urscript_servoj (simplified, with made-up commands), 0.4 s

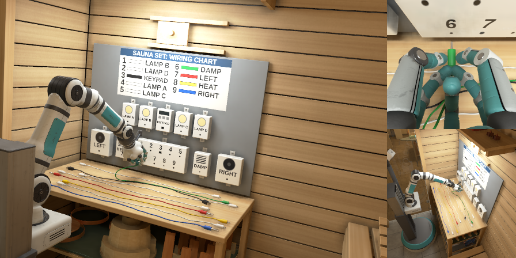R joints 4 19 103 10 16 132, 744 -31 87, 67 0 -74, -60 -59 -55, 18, tips 0 -24 147, 24 -8 147, 5 4 145, 13 -17 93, -5 -3 145. Torso joints 588. Base. Camera -893 -927 609, 92 35 -17, 37 -92 11
servoj([0.0634, 0.3325, 1.7983, 0.1735, 0.2771, 2.3003])
rq_move(225)
set_thumb([0.000, -0.024, 0.147])
set_index([0.024, -0.008, 0.147])
set_middle([0.005, 0.004, 0.145])
set_ring([0.013, -0.017, 0.093])
set_little([-0.005, -0.003, 0.145])
set_torso([0.588])
set_base([0.000, 0.000, 0.0000])

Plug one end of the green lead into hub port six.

servoj([0.0604, 0.3750, 1.7379, 0.1562, 0.2946, 2.3195])
rq_move(228)
set_thumb([0.000, -0.025, 0.147])
set_middle([-0.003, -0.003, 0.138])
set_ring([0.013, -0.017, 0.094])
set_little([0.005, 0.002, 0.137])
set_base([0.000, 0.000, -0.0001])
